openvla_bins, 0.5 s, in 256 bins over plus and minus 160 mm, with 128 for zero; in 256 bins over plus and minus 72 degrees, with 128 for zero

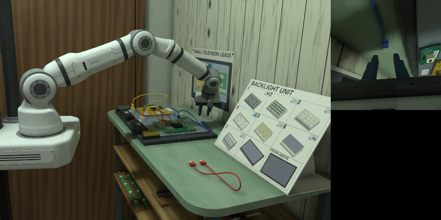R 190 14 1519, -8 69 72, -100 -2 -9, 31. Base. Camera 426, 2 -97 -24

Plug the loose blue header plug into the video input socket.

128 155 138 144 127 128 71 128 128 128
